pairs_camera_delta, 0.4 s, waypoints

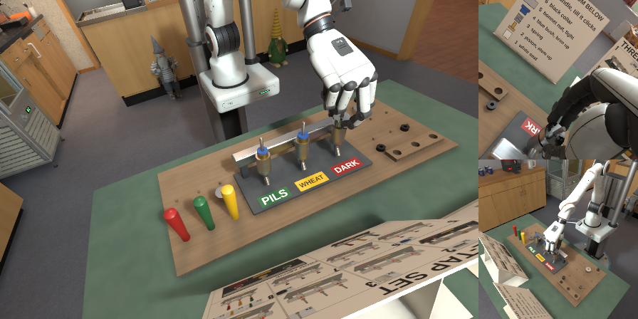R 254 -110 570, 15 70 70, 47 57 -68, 31, tips 21 40 176, 34 92 178, 9 92 177, -14 61 79, -31 60 72. Base. Camera 518, -14 -70 -70

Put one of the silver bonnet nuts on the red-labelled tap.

position x=+0 y=+0 z=+0 rotation rx=-0.1 ry=-0.2 rz=+0.1 grip=+2 thumb thumb_x=+0 thumb_y=-1 thumb_z=+0 index index_x=+0 index_y=+1 index_z=+0 middle middle_x=+0 middle_y=+2 middle_z=+0 ring ring_x=-1 ring_y=+0 ring_z=+0 little little_x=+1 little_y=-1 little_z=+1
